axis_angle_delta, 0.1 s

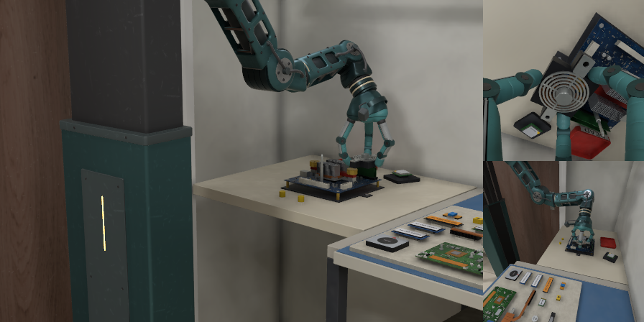R 527 -96 88, -1 1 -100, 6 100 1, 63, tips 0 -37 151, 36 21 152, -36 21 152. Base. Camera -990 -1037 496, 73 64 -23, 66 -75 -1

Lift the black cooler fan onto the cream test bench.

position: 0.1 -4.9 -2.9; rotation: -0.72 -0.69 0.03 0.4; gripper: 4.8; thumb: 0.0 0.5 -0.1; index: -1.3 -0.8 -0.3; middle: 1.3 -0.8 -0.3
base: 0.0 0.0 0.0
